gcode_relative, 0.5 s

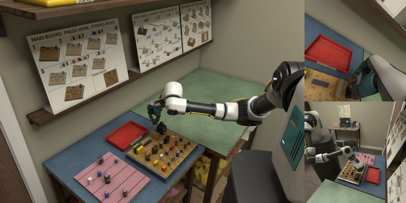R 430 -491 94, 0 1 -100, 75 -66 -1, 4, tips 15 33 124, 15 61 126, 7 44 66, -10 40 59, -21 40 52. Base. Camera 303 387 735, 13 -85 -52, -99 -16 1

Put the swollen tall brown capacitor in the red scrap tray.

G91 G1 X113.6 Y4.9 Z-59.7 A-0.1 B-0.1 C21.2 S0.0
M100 (middle) 0.1 1.1 -1.4
M100 (ring) 0.1 0.7 -1.6
